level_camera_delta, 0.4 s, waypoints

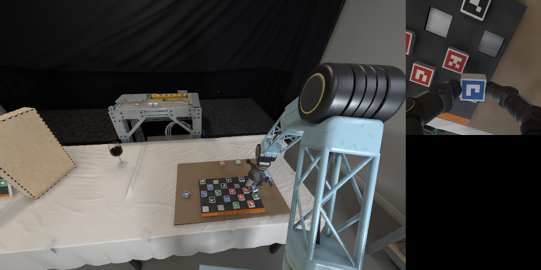R 309 761 532, 0 100 0, 91 0 41, 28, tips 0 -27 175, 30 106 171, 0 24 178, -30 107 170. Base. Head 5 35. Camera 1584, 0 58 82, 100 0 0

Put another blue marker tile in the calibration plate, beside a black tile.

R426505545500533500485t500517494i500502499m500474489r500493504
